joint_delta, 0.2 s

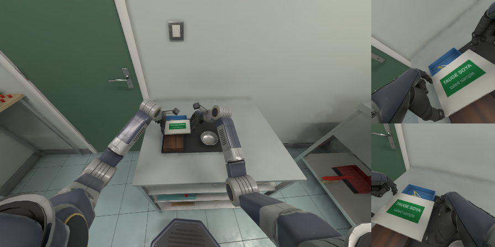R joints -9 42 -4 71 23 -73 21, 617 10 86, -11 50 -86, 99 9 -7, 48, tips 11 4 124, 13 91 125, 6 43 73, -10 40 65, -22 39 58. L joints 29 50 -54 83 23 -84 35, 599 169 78, -6 -3 -100, -99 -11 7, 49, tips 15 -3 125, 15 -90 125, 7 -43 74, -10 -40 66, -22 -39 59. Torso joints 572. Base. Camera 115 7 614, 69 5 -72, 7 -100 0

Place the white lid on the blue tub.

R476495490513485497531499t504500500i502498500m500500500r500500500l500500501 L530485503525509489480501t505500500i502500500m500500500l500500500 B500500500
